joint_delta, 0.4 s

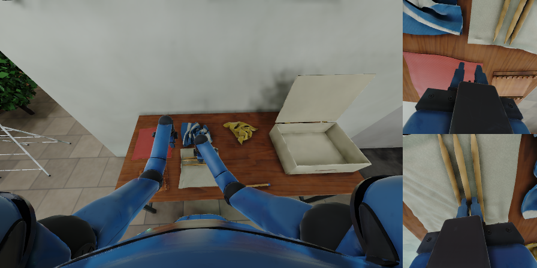R joints -24 20 70 0 -90 -66, 514 -18 34, 0 0 -100, 100 0 0, 11. L joints -5 28 70 0 -98 -85, 602 170 102, 0 0 -100, -100 0 0, 27. Torso joints 756. Base. Camera 105 -2 874, 60 -3 -80, -4 -100 0

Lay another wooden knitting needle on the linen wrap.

R498503469501530502497 L500500499500500500500 B500500500
